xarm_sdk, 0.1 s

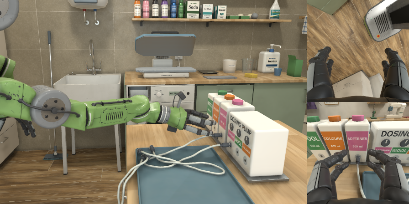R 382 -744 90, 13 -95 -27, -99 -13 0, 49, tips 18 -33 147, 18 33 146, -18 33 147, -18 -33 146. L 386 -57 35, 0 0 -100, -86 51 0, 126, tips 18 74 147, 18 -74 147, -18 -74 147, -18 74 147. Base. Camera -481 -522 400, 97 -4 -26, -4 -100 1
right.set_servo_cartesian([381.8, -743.6, 90.3, -179.8, -74.4, -82.6])
right.set_gripper_position(333)
right.move_thumb(18.4, -32.7, 146.5)
right.move_index(18.4, 32.7, 146.4)
right.move_middle(-18.4, 32.8, 146.7)
right.move_ring(-18.4, -32.9, 146.4)
left.set_servo_cartesian([385.6, -56.9, 35.0, 179.9, -0.1, -121.0])
left.set_gripper_position(850)
left.move_thumb(18.4, 74.0, 146.6)
left.move_index(18.4, -74.1, 146.5)
left.move_middle(-18.4, -74.1, 146.5)
left.move_ring(-18.4, 74.1, 146.5)
base.move(0.0, 0.0, 0.0)

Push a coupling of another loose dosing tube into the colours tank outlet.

right.set_servo_cartesian([368.9, -717.6, 95.2, -179.1, -78.6, -71.5])
right.set_gripper_position(335)
right.move_thumb(18.4, -32.9, 146.5)
right.move_index(18.4, 33.3, 146.3)
right.move_middle(-18.4, 33.5, 146.7)
right.move_ring(-18.4, -33.3, 146.3)
left.set_servo_cartesian([385.4, -57.1, 35.3, 180.0, -0.1, -121.0])
